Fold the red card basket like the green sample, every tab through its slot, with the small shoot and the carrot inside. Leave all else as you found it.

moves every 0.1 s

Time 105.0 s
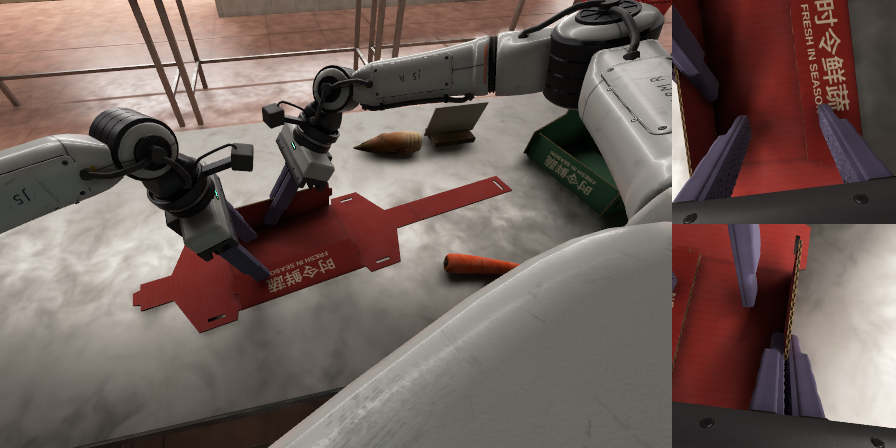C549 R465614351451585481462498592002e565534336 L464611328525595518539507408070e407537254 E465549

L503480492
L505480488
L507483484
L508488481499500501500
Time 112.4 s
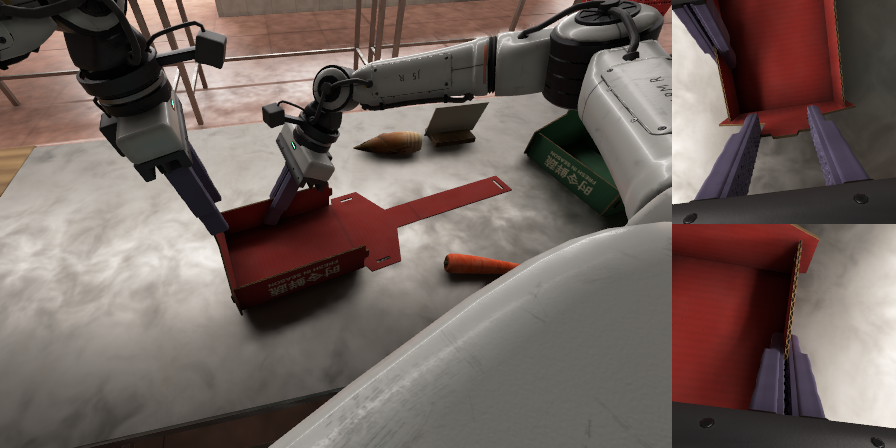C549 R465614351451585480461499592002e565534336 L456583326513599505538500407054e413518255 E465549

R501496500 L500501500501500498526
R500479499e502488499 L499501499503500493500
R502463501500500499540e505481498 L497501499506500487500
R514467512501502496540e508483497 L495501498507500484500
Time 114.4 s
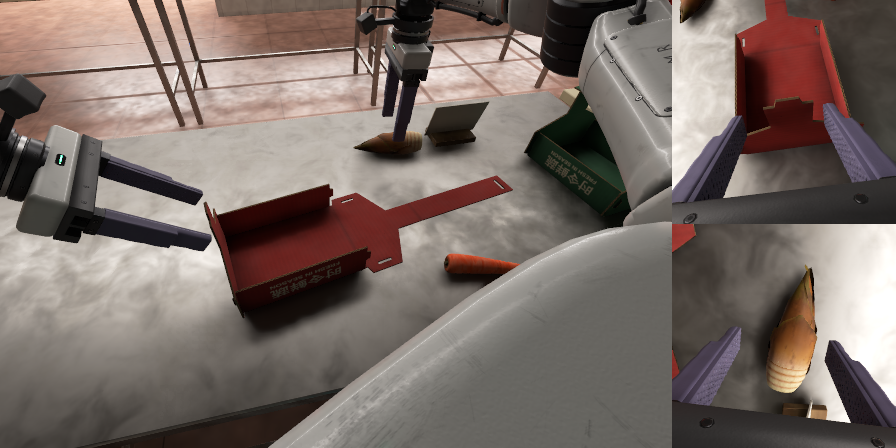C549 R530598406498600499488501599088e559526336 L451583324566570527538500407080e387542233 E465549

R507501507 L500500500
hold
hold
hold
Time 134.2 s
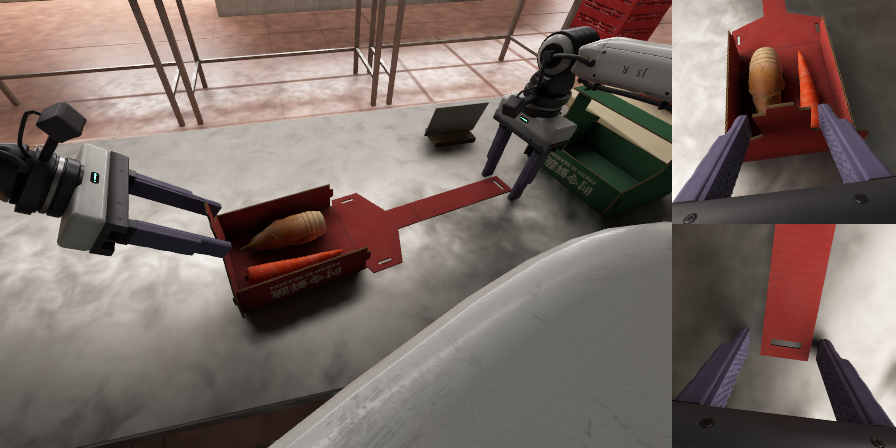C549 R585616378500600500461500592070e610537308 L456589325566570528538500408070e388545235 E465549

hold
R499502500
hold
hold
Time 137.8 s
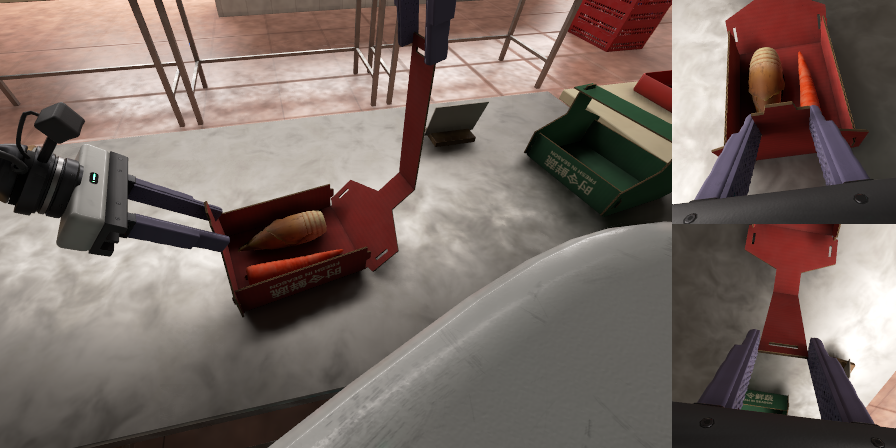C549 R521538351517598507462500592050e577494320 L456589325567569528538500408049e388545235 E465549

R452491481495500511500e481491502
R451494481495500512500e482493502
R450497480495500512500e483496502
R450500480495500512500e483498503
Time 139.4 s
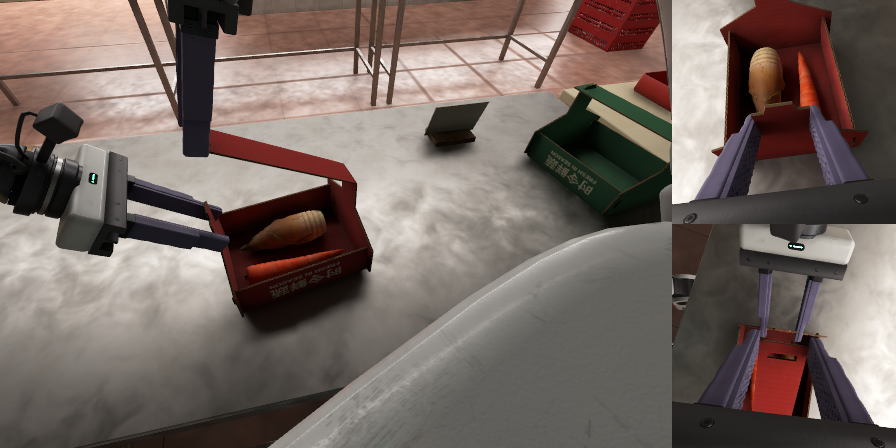C549 R457552325471595488462500592049e552495326 L456589325567569528538500408049e388545234 E465549

hold
hold
hold
R500502499 L500503500499500501521
R498503499499500501500 L500500500
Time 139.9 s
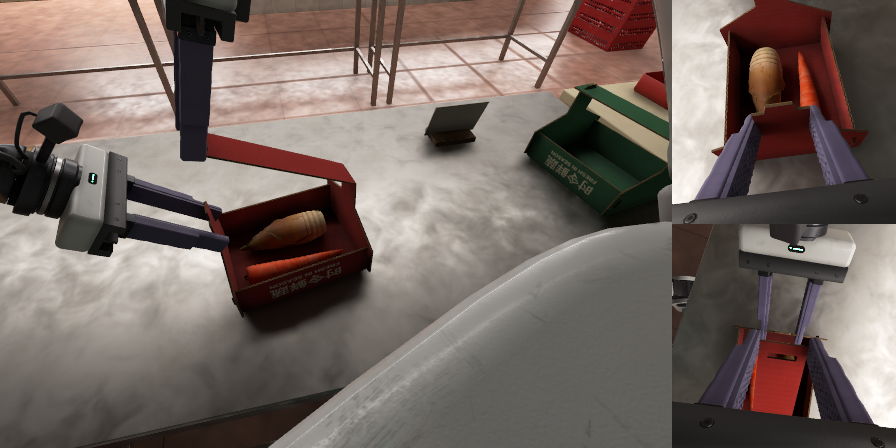C549 R457553325470595488462500592049e552495326 L456589324567569528538500408049e388545234 E465549

R498504499
R498503499
R499505499 L500500500
R498506499500500501500 L497498499
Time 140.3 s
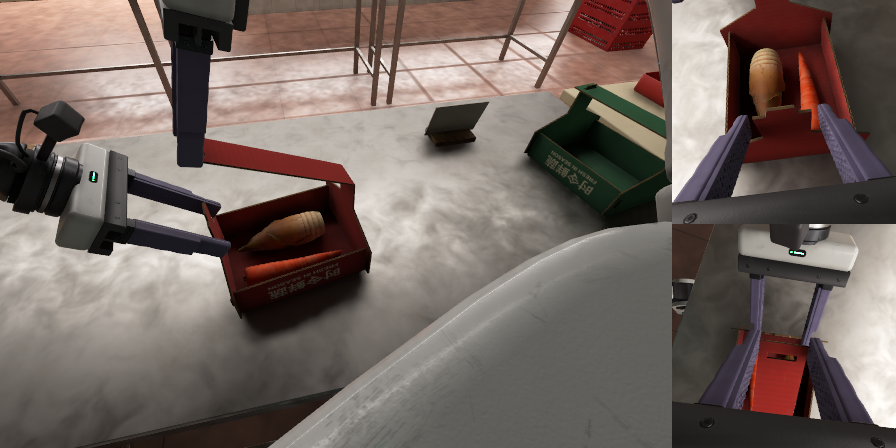C549 R456554324470594487462500592049e551496327 L456589324566570527538500408070e388545234 E465549

R497509499 L487489495
R497511499499500501500 L476479489
R495517499499500502500 L473476483
R494522498499500504500 L476477478
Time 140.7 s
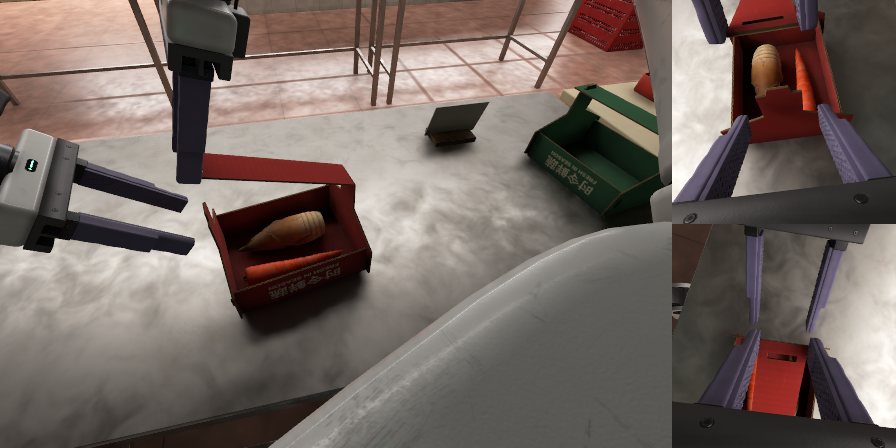C549 R454561323467593486462500592049e551498328 L446580319566570528538500408070e384542229 E465549

R494524498499500503500 L481479472
R494524498499500502500e498507504 L486480467
R495524498 L489482465
R496523498 L490483468
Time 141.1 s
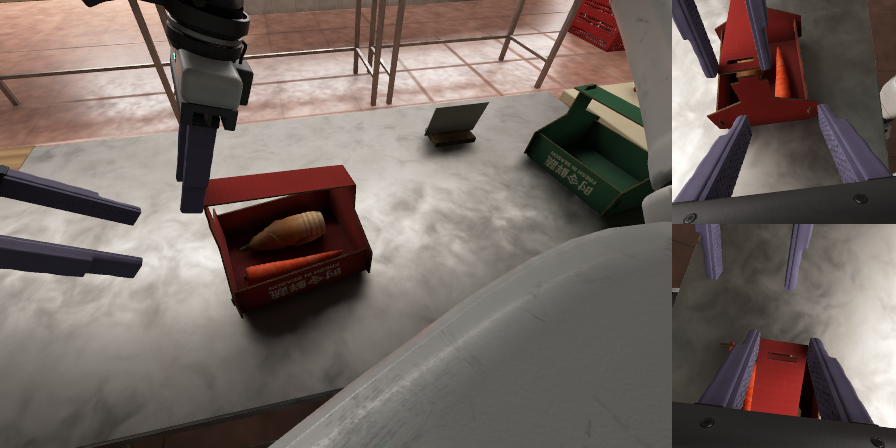C549 R451571322465592485462500592049e550502330 L440572305566570528539500408070e378538216 E465549

R497519499499500501500 L494490480
R498514500
R499512500
R500511500
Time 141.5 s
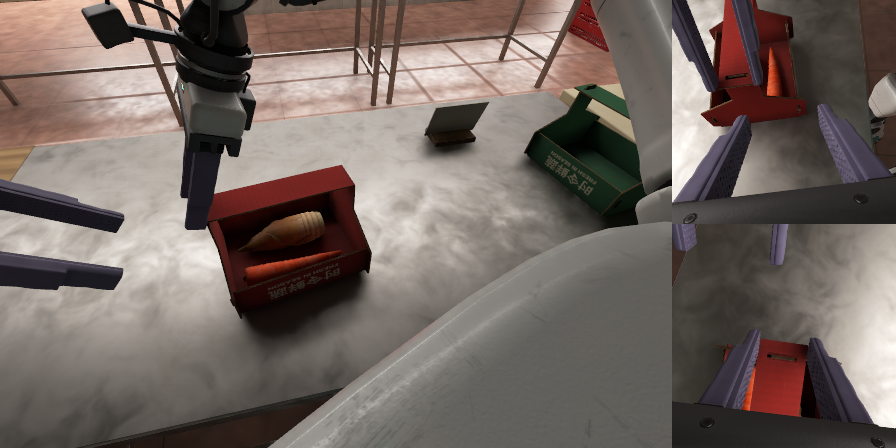C549 R450578322464592485462500592049e549505331 L439570301566570527538500408070e376537211 E465549

R500511500
R500511500
R500508500
L500501500
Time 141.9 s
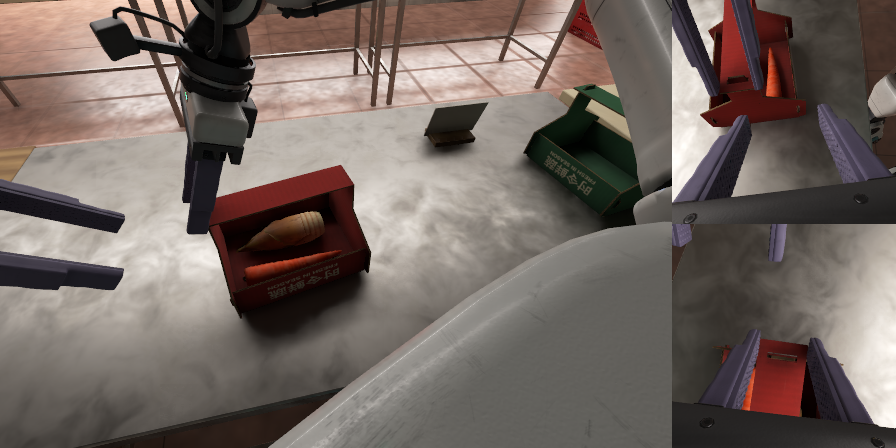C549 R450579322463592485462500592049e549506332 L439570301566570527538500408070e376538211 E465549

hold
R501508500
L499500501
hold
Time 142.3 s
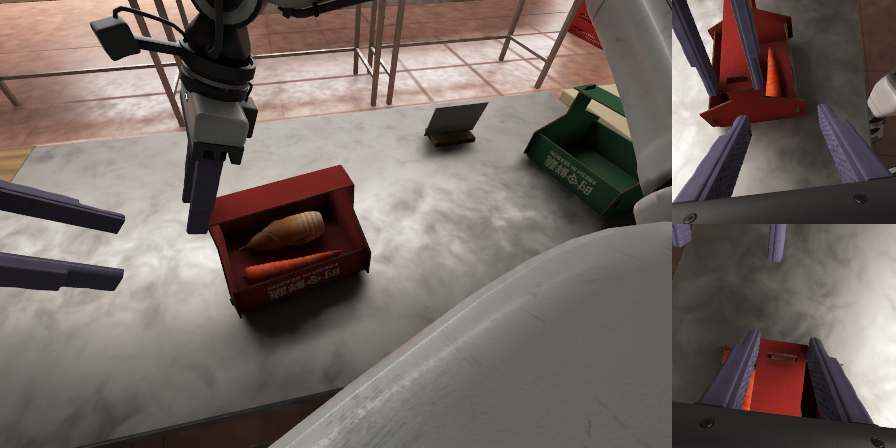C549 R450579322463592485462500592049e549506332 L439570301566570527538500408070e376538211 E465549

hold
L498500502
hold
hold
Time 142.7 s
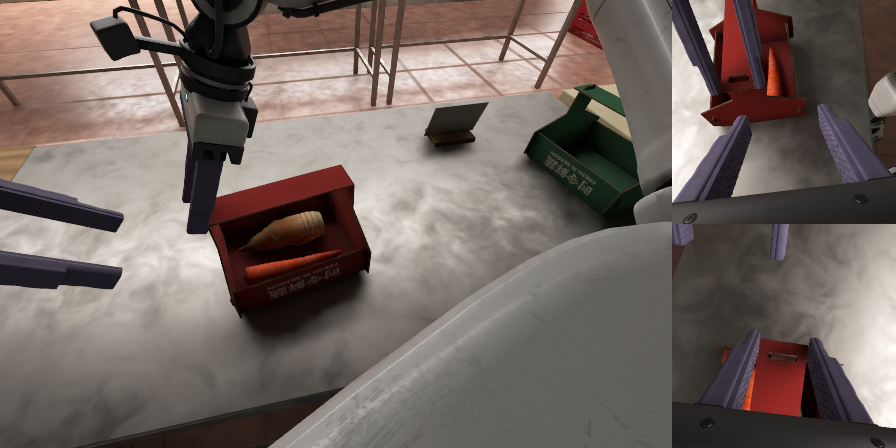C549 R450579322463592485462500592049e549506332 L439570302566570527538500408070e376538211 E465549

hold
R500505500500500499521
R500503499
hold
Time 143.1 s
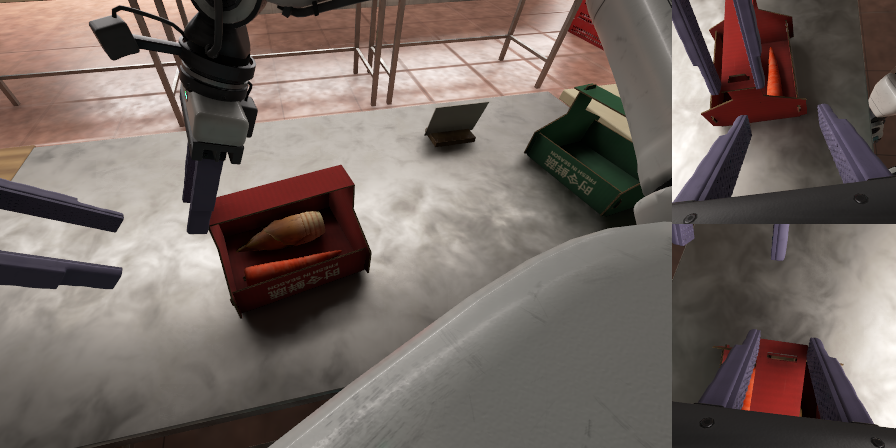C549 R450579322463592485462500592049e549506332 L439570301566570527538500408070e377538211 E465549

R500500499500500499500
R504484501
R510465503e512486494
R519461504e520486493
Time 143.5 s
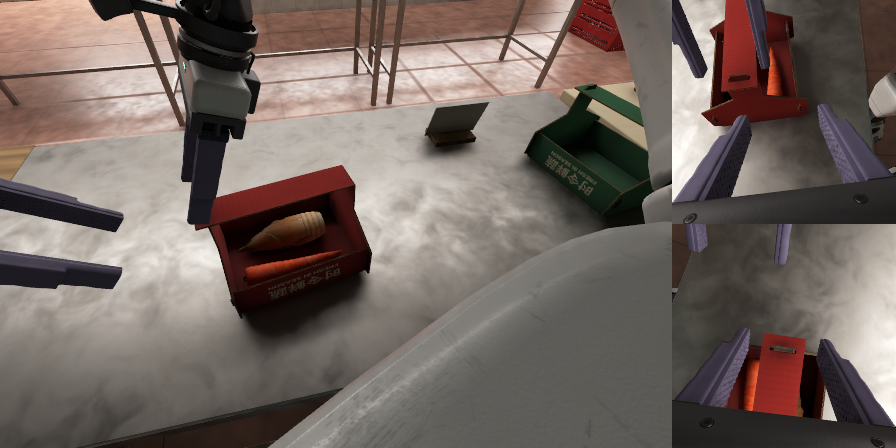C549 R452572322464592485462500592070e552503330 L439570301566570527538500408070e377537211 E465549

R526465503e526491493
R535473503e534497494
R543479502e540502493
R546483502e543506492
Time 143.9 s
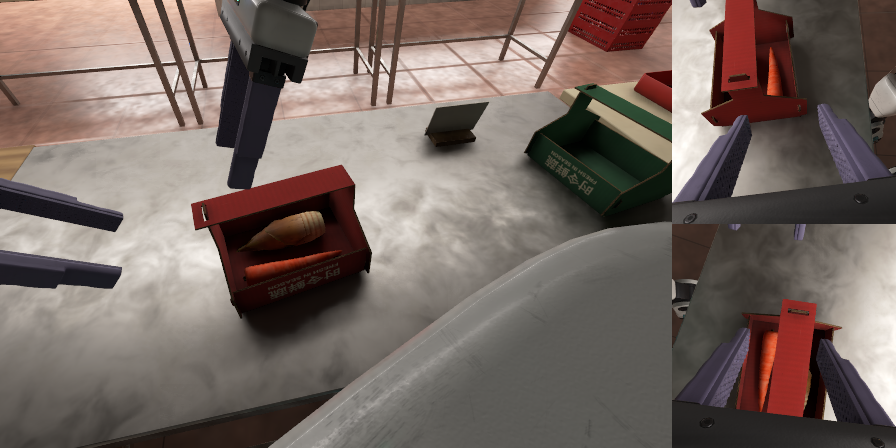C549 R470558324463592485462500592070e567501327 L439570301566570527538500408070e377537211 E465549

R547486502e542509490
R547487502 L500500500
R544488501
R527492501
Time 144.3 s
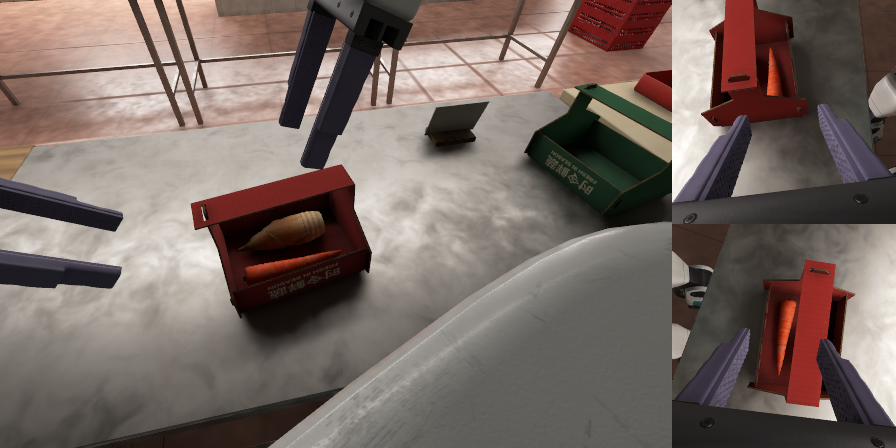C549 R489552324463592485462500593070e585506323 L439570301566570527538500408070e376537211 E465549

R509498500
hold
hold
hold
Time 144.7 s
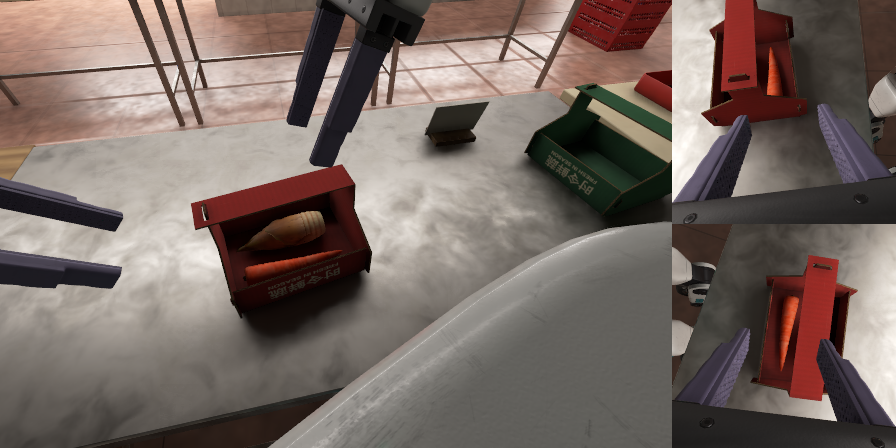C549 R490552324464592485462500592070e586507322 L439570301566570527538500408070e377537211 E465549

hold
hold
hold
hold
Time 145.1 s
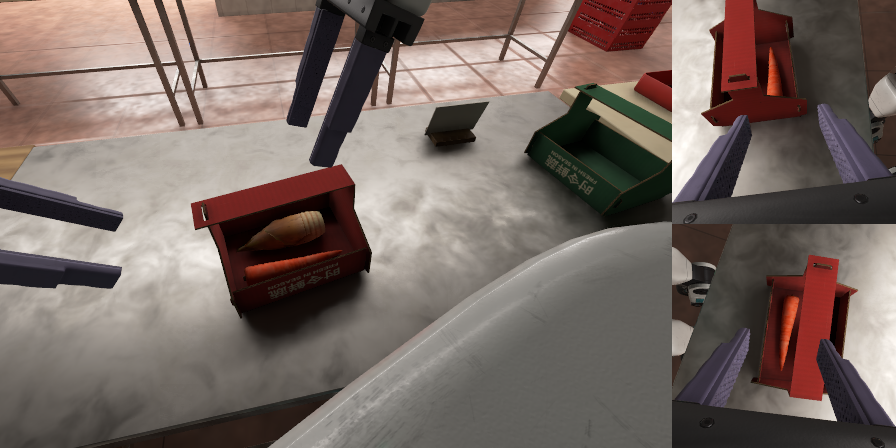C549 R490552324464592485462500592070e586507322 L439570301566570527538500408070e377537211 E465549

hold
hold
hold
hold
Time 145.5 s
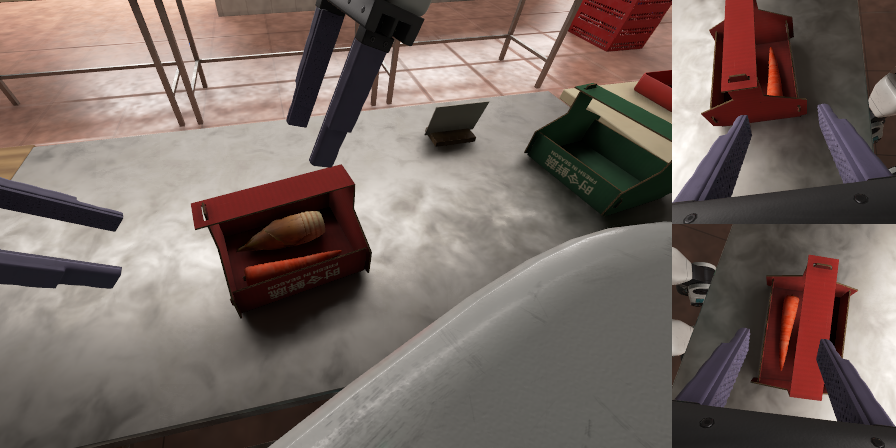C549 R490552324464592485462500592070e586507322 L439570301566570527538500408070e377537211 E465549

done
